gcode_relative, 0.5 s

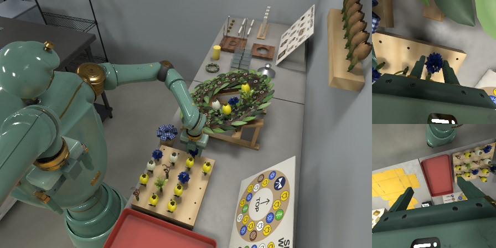R 307 -164 432, 0 0 -100, 0 100 0, 110. L 460 282 52, 0 0 -100, 100 1 0, 43. Base. Camera 662 -338 971, -24 62 -75, 94 35 -1

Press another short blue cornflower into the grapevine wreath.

T2 G91 G1 X-1.1 Y-0.6 Z39.8 A0.0 B0.0 C0.0 S39.0
